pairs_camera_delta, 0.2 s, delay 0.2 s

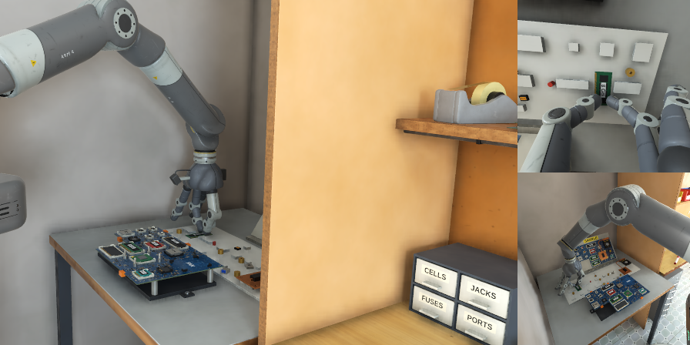R -149 144 1432, -4 98 18, -60 -17 78, 7, tips 0 -16 176, 30 112 167, 0 14 178, -30 113 167. Base. Camera 437, 4 -98 -18

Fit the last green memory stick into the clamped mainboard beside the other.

position x=-7 y=-27 z=-20 rotation rx=-0.3 ry=+6.6 rz=+1.3 grip=-7 thumb thumb_x=+0 thumb_y=+2 thumb_z=-1 index index_x=+0 index_y=+5 index_z=-4 middle middle_x=+0 middle_y=-5 middle_z=-2 ring ring_x=+0 ring_y=+4 ring_z=-4 | base forward=+0 left=+0 turn_left=+0.0
